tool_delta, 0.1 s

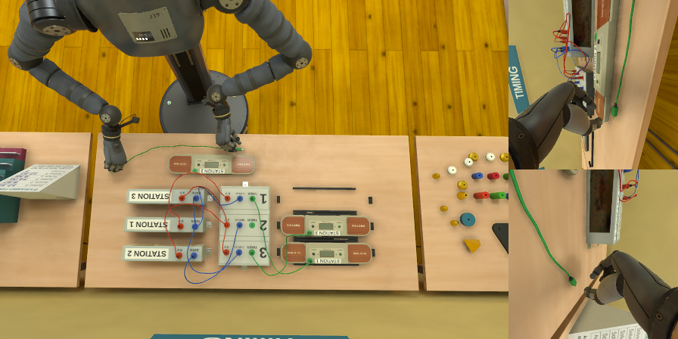R -554 1202 201, -59 71 -38, 54 0 -84, 10, tips 15 29 125, 15 64 126, 6 44 74, -10 40 66, -21 39 60. L -69 1202 281, 61 71 -34, 47 2 88, 9, tips 15 -29 125, 15 -64 125, 7 -44 74, -10 -40 66, -21 -39 59. Base. Camera 1261, 0 99 15, 100 0 0

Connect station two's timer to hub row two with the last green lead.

R503499505500499500499t500500500i500500500m500500500r500500500l499500500 L505501504500499502499t500499500i501500500m500500500r500500500l500500500 B500500500
